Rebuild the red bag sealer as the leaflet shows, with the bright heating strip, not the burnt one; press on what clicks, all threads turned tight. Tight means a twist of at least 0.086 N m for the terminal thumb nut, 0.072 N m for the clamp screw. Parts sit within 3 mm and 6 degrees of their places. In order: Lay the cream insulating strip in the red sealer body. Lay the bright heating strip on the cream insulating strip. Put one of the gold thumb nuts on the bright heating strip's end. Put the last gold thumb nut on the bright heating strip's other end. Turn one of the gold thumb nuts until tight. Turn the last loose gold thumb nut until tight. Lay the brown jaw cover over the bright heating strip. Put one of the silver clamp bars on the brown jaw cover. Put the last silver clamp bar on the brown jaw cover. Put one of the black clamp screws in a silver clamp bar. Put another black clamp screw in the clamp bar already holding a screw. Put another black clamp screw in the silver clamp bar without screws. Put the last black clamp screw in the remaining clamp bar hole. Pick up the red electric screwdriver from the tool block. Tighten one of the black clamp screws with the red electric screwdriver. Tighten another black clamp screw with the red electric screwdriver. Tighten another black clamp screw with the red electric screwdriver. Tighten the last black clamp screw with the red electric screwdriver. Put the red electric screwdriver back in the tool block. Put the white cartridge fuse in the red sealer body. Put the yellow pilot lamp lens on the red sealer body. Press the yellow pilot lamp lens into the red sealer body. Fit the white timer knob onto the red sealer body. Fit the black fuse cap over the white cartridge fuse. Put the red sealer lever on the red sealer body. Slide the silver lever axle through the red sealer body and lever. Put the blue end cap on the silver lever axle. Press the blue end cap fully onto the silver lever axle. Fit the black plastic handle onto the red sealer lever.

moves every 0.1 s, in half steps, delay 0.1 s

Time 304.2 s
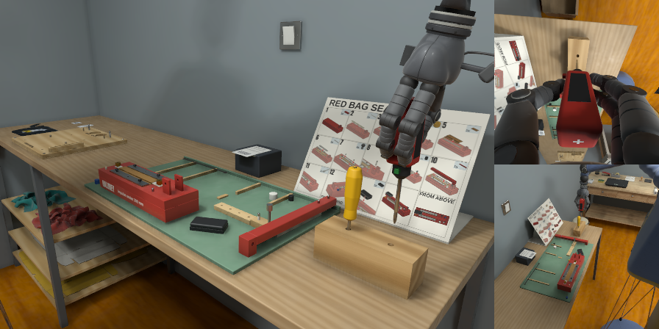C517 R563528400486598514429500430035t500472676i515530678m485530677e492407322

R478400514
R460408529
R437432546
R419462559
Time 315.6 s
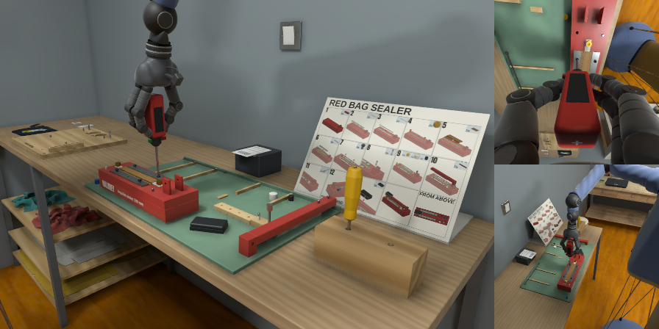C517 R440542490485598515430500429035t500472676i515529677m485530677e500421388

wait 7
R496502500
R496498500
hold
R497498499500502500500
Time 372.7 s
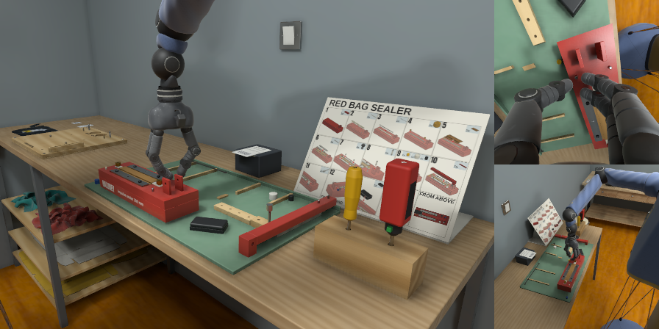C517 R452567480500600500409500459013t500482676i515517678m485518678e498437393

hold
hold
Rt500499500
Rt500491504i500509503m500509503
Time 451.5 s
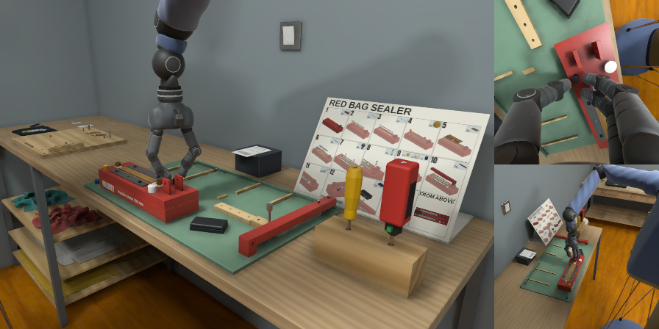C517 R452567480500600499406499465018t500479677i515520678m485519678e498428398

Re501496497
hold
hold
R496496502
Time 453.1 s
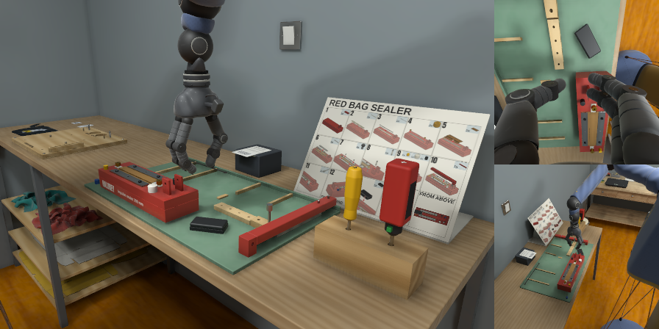C517 R473560464500600500424500435038t500469677i515530678m485530678e501418376

R510522489499492498500
R500516496
hold
R498498501
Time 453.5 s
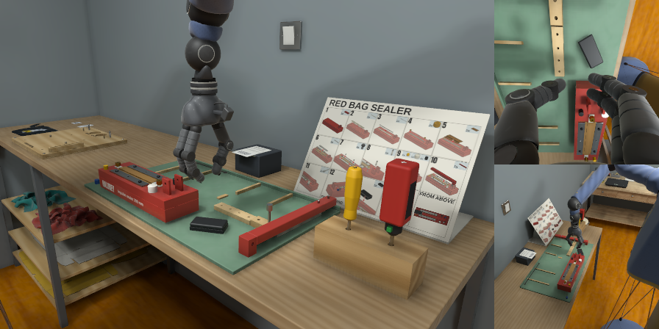C517 R475563462500600500426500432038t500469677i515530678m485530678e501419375

hold
hold
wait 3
R517500484500524500500
R536504464500548500500
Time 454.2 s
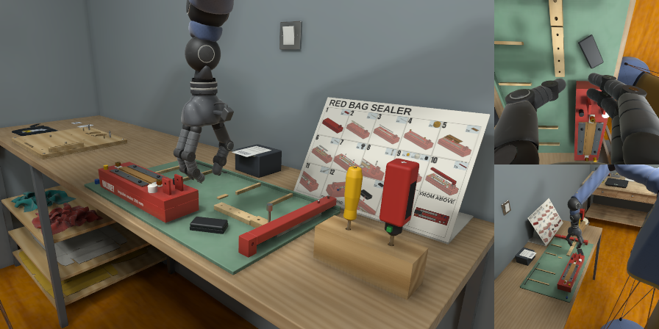C517 R476563461500600500422500438038t500469677i515530678m485530678e501420373

R553510448500568500500
R559512441500578500500e497518425
R564512438500584500500e494518424
R567510439500586500500e492518429
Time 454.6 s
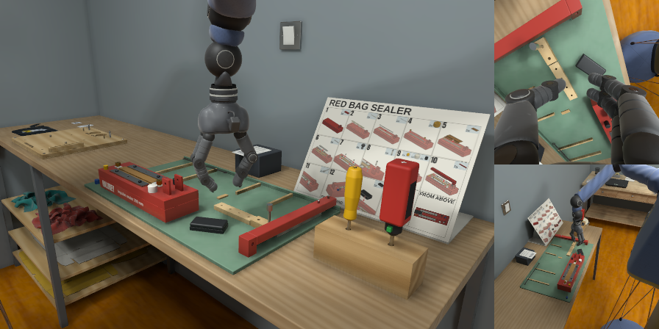C517 R490566449499600500401499490038t500469677i515530678m485530678e501424357

R566512437498586501500
R566512437497586499500
R561514442497582499500
R553518448499572498500e489518452
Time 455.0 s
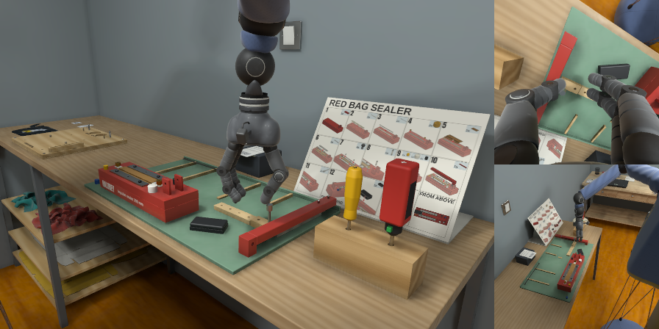C517 R506570434498600500418499557038t500469677i515530678m485530678e498428343

R535526465499550498500
R517528484499528498500
R503518497
R498504501500502500500
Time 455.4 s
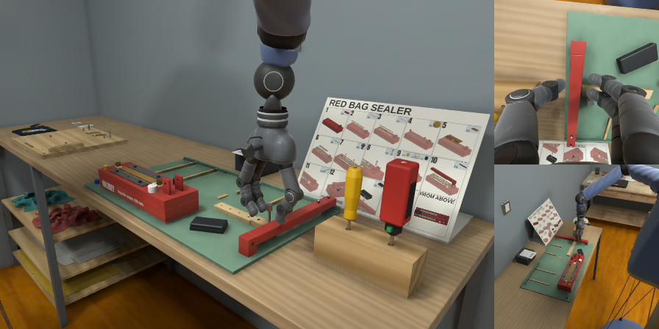C517 R510575430499600500430499572038t500469677i515530678m485530678e498432339

hold
hold
hold
hold
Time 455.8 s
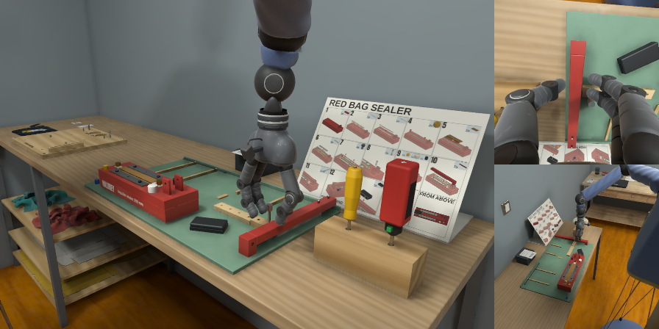C517 R510575430498600500430499571038t500469677i515530678m485530678e497432339

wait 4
R498506501497500499500
R499516503497502497500
R499528503
R497534503
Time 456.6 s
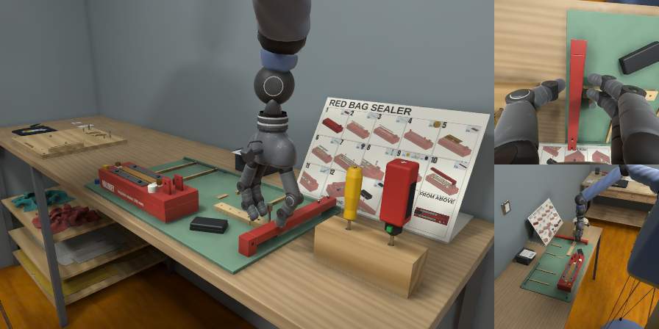C517 R510578431499600498431501572038t500469677i515530678m485530678e498434342

R496528500
R497516499
hold
hold
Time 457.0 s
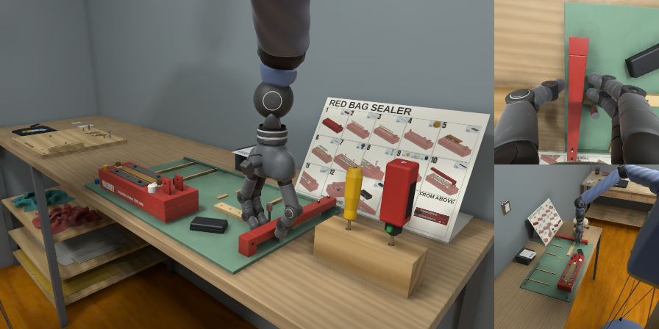C517 R510584431499600498431501572038t500469677i515530678m485530678e498437343

Rt500505500i500496500m500496500
Ri500495500m500495500
R498498501t500506500i500495500
Rt500505500i500495500m500495500
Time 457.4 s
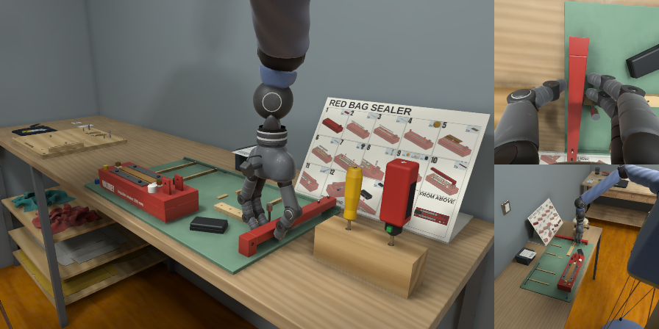C517 R510584431499600498431501572031t500473677i515526678m485527678e498437343

Rt500505500i500495500m500495500
Rt500501500i500495500m500495500
Rt500502500i500499500m500499500
Rt500513495i500492497m500492497
Rt500524490i500483494m500484494
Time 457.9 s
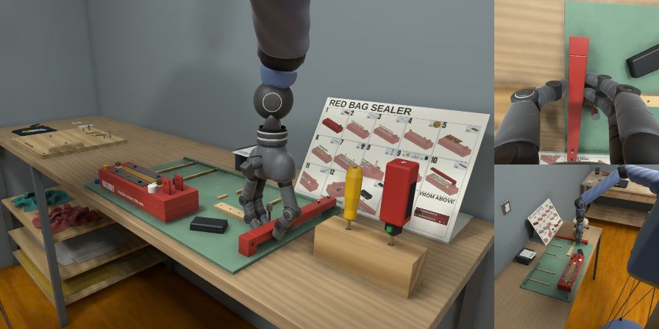C517 R510584431499600498431501572025t500475677i515523679m485523678e498437343

Rt500532484i500476490m500477490
Rt500530485
Ri500476490m500477491
Rt500529486
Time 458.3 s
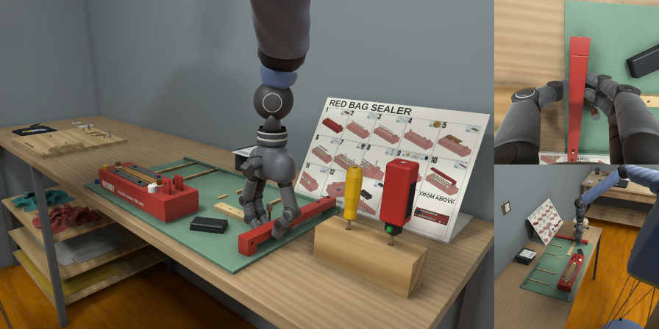C517 R510584431499600498431501572021t500478676i515522678m485522678e498437343

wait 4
R496494502
hold
hold
hold
R498488501
R498480501
R496476502
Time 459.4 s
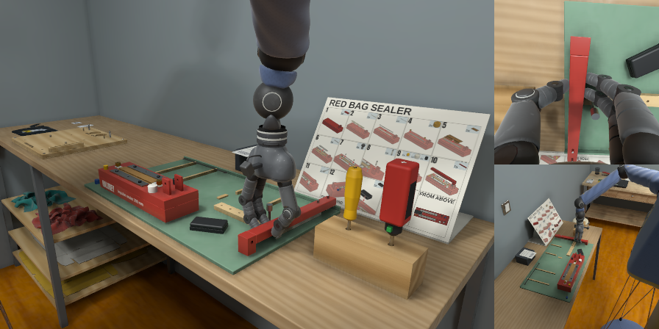C517 R510583431499600498431501572021t500478676i515522678m485522678e498436342

R496474500
R498456501e501474493
R496436502500498500500
R486418508500488500500
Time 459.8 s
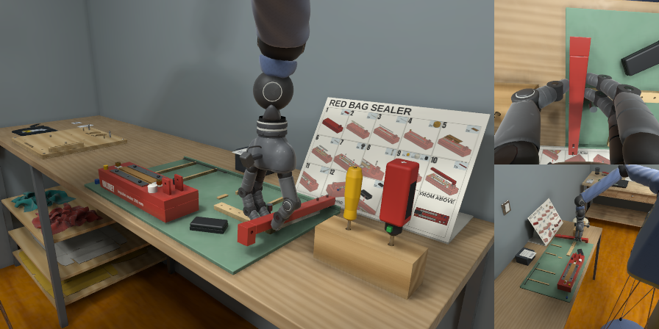C517 R510576431499600498431501572021t500478676i515522678m485523678e498431341

R475410518502474499500
R452424535502460499500
R428448550500450500500e508472538
R417468559500446500500e511478554
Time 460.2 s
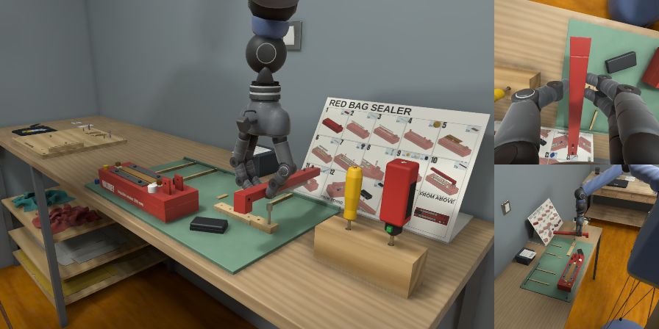C517 R503560436500600499416500554021t500478676i515522678m485523678e499423343

R412480564503444501500e513490558
R411486560503446501500t500528487m500476490e508498558
R413482561503446501500e509492564
R411484560503444501500e506498567
